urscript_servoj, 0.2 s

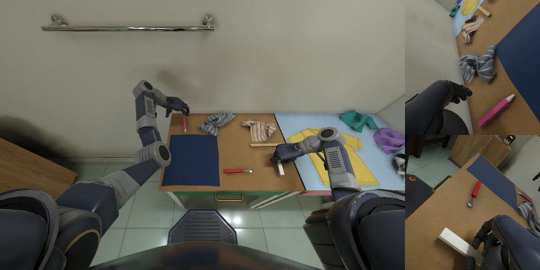R joints 78 45 -68 70 77 -99 -102, 388 -381 810, 0 0 -100, 4 100 0, 6, tips 18 32 107, 18 60 109, 6 44 65, -10 42 58, -22 41 53. L joints -8 54 31 49 14 -89 -99, 648 145 882, 25 4 -97, -14 99 0, 96, tips 15 12 123, 21 -106 124, 4 -106 125, -13 -107 122, -28 -104 102. Torso joints 596. Base. Head 0 54. Camera 107 -1 1447, 58 0 -82, 0 -100 0
servoj([1.3608, 0.7892, -1.1842, 1.2240, 1.3472, -1.7343, -1.7759]) # right
rq_move(240) # right
set_thumb([0.018, 0.032, 0.107]) # right
set_index([0.018, 0.060, 0.109]) # right
set_middle([0.006, 0.044, 0.065]) # right
set_ring([-0.010, 0.042, 0.058]) # right
set_little([-0.022, 0.041, 0.053]) # right
servoj([-0.1385, 0.9434, 0.5375, 0.8607, 0.2417, -1.5523, -1.7356]) # left
rq_move(0) # left
set_thumb([0.015, 0.012, 0.123]) # left
set_index([0.021, -0.106, 0.124]) # left
set_middle([0.004, -0.106, 0.125]) # left
set_ring([-0.013, -0.107, 0.122]) # left
set_little([-0.028, -0.104, 0.102]) # left
set_torso([0.596])
set_base([0.000, 0.000, 0.0000])
set_head([0.0016, 0.9508])

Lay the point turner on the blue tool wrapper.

servoj([1.3622, 0.7952, -1.1766, 1.2381, 1.3534, -1.7473, -1.7621]) # right
rq_move(255) # right
set_thumb([0.018, 0.035, 0.105]) # right
set_index([0.019, 0.054, 0.106]) # right
set_ring([-0.010, 0.041, 0.058]) # right
set_little([-0.021, 0.041, 0.053]) # right
set_base([0.000, 0.000, 0.0002])
set_head([-0.0008, 0.9508])
